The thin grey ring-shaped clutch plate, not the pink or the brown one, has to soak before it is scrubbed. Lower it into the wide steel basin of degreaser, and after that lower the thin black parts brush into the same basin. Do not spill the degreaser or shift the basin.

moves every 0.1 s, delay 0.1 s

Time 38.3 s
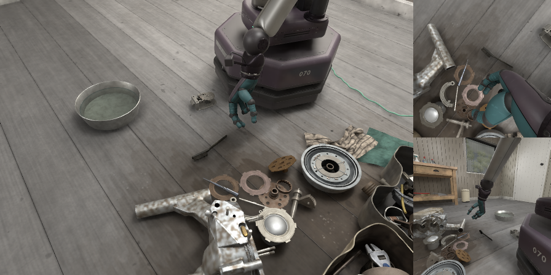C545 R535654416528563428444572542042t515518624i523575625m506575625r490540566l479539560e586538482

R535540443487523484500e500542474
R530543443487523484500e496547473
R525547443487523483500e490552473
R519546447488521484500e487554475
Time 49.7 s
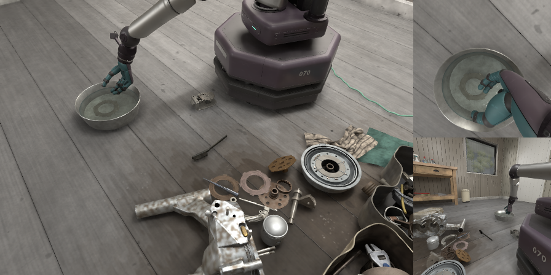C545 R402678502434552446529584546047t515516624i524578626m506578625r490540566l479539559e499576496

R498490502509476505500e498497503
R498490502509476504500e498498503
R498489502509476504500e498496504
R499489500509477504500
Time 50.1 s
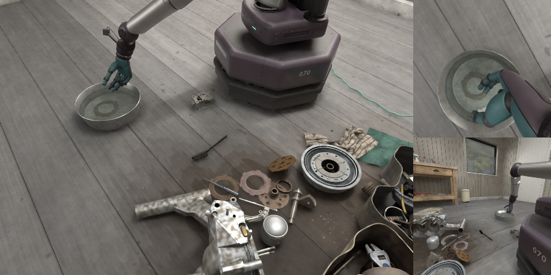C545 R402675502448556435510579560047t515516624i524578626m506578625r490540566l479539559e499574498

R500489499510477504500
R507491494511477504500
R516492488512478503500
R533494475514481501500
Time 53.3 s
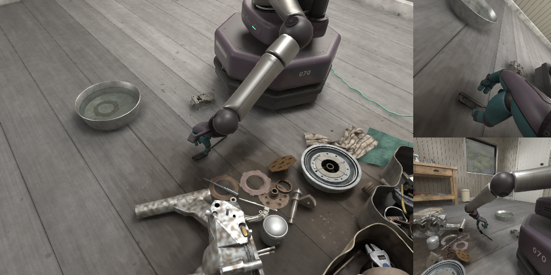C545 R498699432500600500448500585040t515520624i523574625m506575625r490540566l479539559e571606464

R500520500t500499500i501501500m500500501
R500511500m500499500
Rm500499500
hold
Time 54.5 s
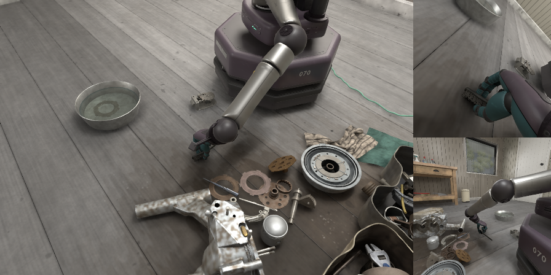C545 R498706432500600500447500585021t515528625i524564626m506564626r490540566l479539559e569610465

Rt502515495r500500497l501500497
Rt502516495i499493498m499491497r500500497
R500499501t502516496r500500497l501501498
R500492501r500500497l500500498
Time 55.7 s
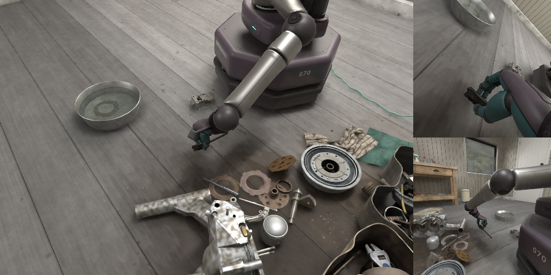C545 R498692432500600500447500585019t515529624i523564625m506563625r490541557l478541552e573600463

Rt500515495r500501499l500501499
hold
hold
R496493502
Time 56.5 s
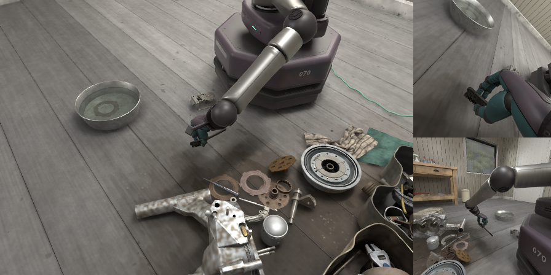C545 R495688434500600500447500585019t515529624i523564625m506563625r490542556l478542551e573597463

R448463526500492500500
R438471531500489500500
R432481534500486500500
R429491536500485501500t499515496r500501499
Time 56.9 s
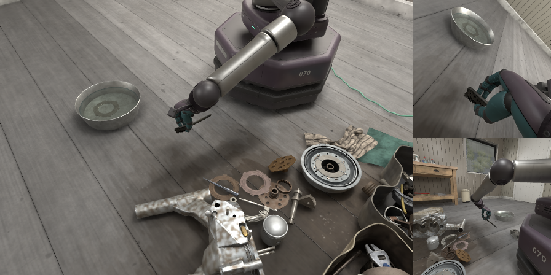C545 R480677441500600500441500581019t515529624i523564625m506563625r490542556l478542551e568590463

R428496536500484501500
R428498536500485501500e456497505
R428498536500484501500e451497507
R428499536500484501500e447499510
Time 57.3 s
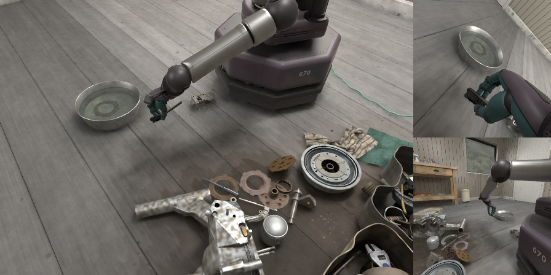C545 R453675455500600500427500568019t514529624i523563625m506563625r490543556l478542551e550587464

R428499535499484501500e443497514
R428500535499484500500e441498519
R428500536499485500500e438499524
R428500536500485501500e437501529
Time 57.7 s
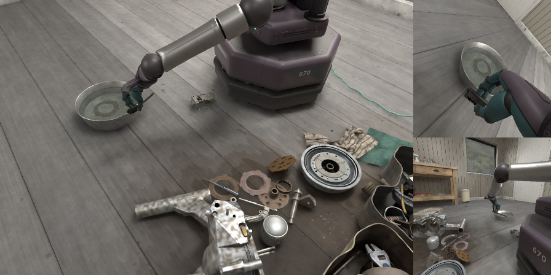C545 R432675466500600500417500555019t514529624i523563625m506563625r490543556l478542551e536586468

R428504535500486501500e435505536
R431514534500489501500e437518540
R437526530499493501500e441533544
R454539522e454543540
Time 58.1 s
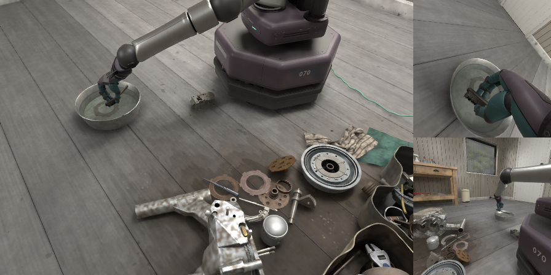C545 R406677480500600501408500540019t514529624i523563625m506563625r490543556l478542551e510590483

R472547513e469548533
R488546505t501516495i500494499e483542524
R497539501e491535516
R500530500e495527512
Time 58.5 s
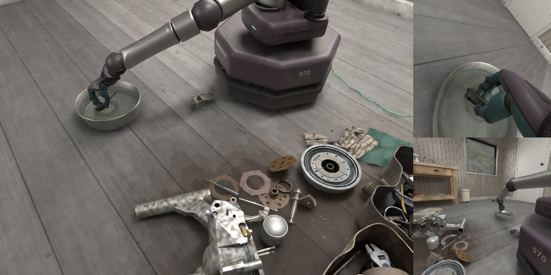C545 R396692485500600500408500538019t514529624i524563625m506563625r490543556l478542551e502604493

R500523500e496521511
R501515500t503517495i499492497m500490496e497514507
Re499509503
hold
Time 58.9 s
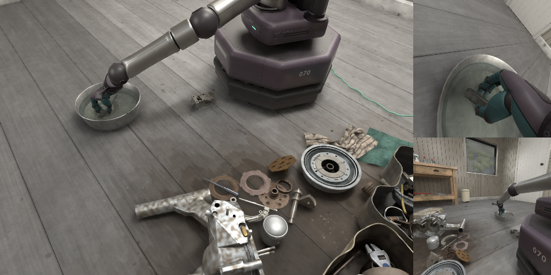C545 R396699485500600500408500538019t514529624i524563625m506563625r490543556l478542551e501609495

R500499499
hold
hold
hold
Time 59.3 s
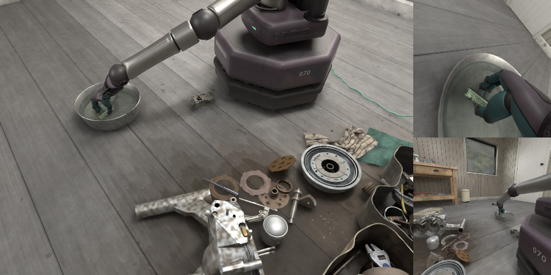C545 R396699485499600500408499538019t515529624i524563625m506563625r490543556l478542551e501610496

R500497501t501514496i499495499m500493498r500500501l501499501
R500494500t501500500i500506501m500505500r500498503l501498502
R500490500t500485501i500518501m500516501r500498506l500499505
R500486500t500479500i500520500m500519500r500498509l500498505
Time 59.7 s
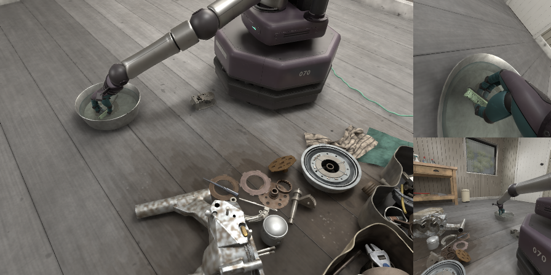C545 R396699485499600500408499539023t515529624i524566626m506566625r490541558l479541552e502609495

R500476501t500481500i500516500m500517500
R501465501m500509499l500500502
R501451503t500497500i500502500m500503500l500500502
R501442506
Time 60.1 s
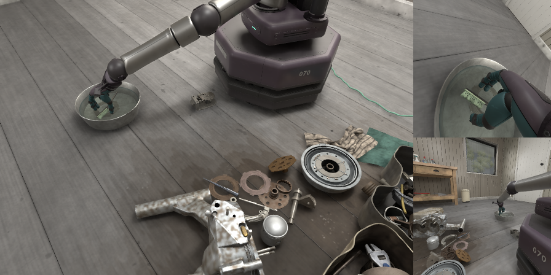C545 R396690485499600500408499538062t515508624i524585626m507585625r490540566l478540557e503600491

R501438507
R502442508l501500501
R502453507
R502466506
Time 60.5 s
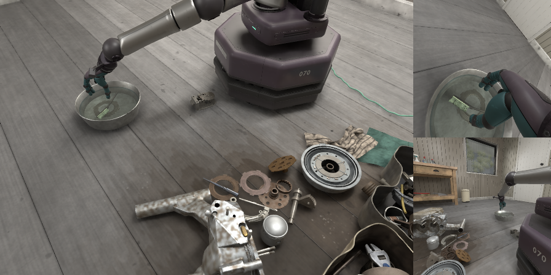C545 R396671487499600500408499538062t515508624i524585626m507585626r490540566l479539559e506585488

R501480503
hold
hold
R500499501
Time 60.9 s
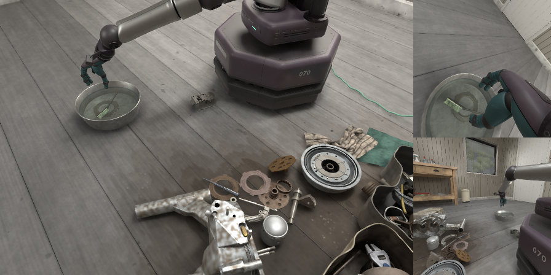C545 R397664488499600500408499538062t515508624i524585626m507585626r490540566l479539559e506581488

hold
hold
hold
hold
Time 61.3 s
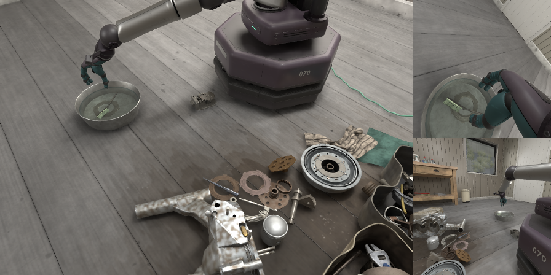C545 R397664489499600500408499538062t515508624i524585626m507585626r490540566l479539559e506581488

hold
hold
hold
hold
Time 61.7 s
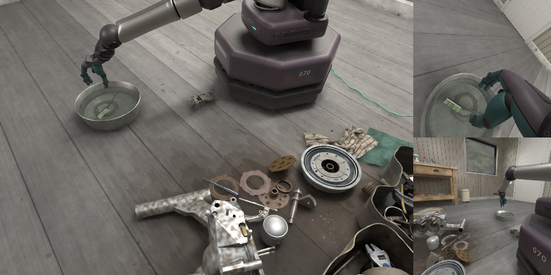C545 R397664489499600500408499539062t515508624i524585626m507585626r490540566l479539559e506581488

hold
hold
hold
hold
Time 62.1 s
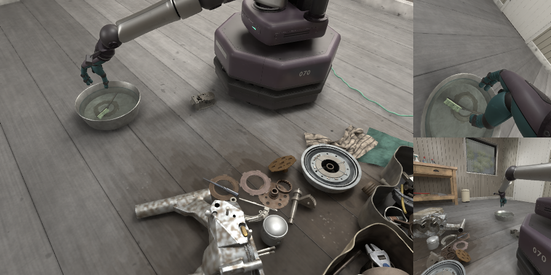C545 R397664489499600500408499538062t515508624i524585626m507585626r490540566l479539559e506581488

hold
hold
hold
hold
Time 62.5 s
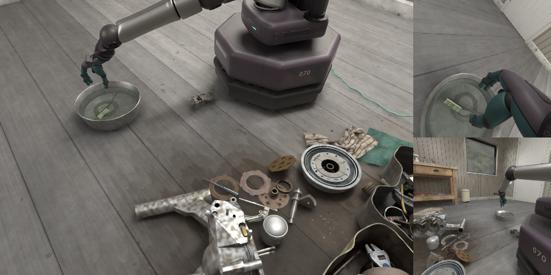C545 R397664489499600500408499539062t515508624i524585626m507585626r490540566l479539559e506581488

done
